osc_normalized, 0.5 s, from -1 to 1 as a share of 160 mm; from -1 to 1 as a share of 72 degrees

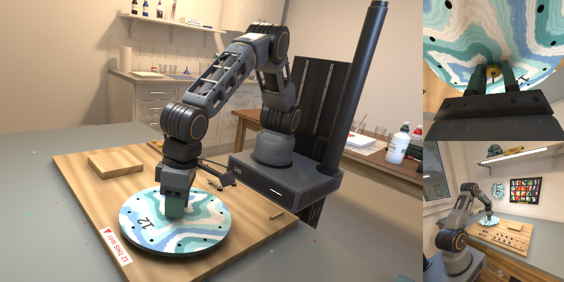R 561 120 61, 0 0 -100, 75 66 0, 33. Base. Camera 858 517 393, -64 -69 -33, -75 65 12

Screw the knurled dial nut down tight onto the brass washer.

[-0.002, -0.001, 0.003, -0.001, 0.001, 0.627, 0.31, 0.000, 0.000, 0.000]
